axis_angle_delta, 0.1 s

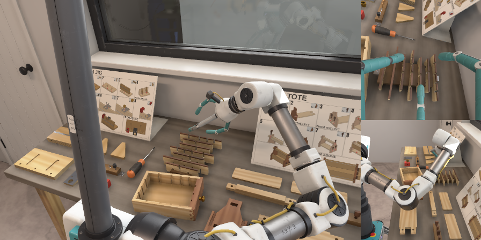R 609 27 202, 19 73 -65, 95 -31 -7, 77, tips 0 -44 200, 40 23 200, -40 23 200. Base. Camera -216 -365 831, 73 41 -55, 44 -89 -9

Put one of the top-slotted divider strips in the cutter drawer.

position: 3.5 3.5 -1.6; rotation: -0.92 0.16 0.36 18.2; gripper: 5.6; thumb: 0.0 1.2 0.0; index: -1.1 -0.6 0.0; middle: 1.1 -0.6 0.0
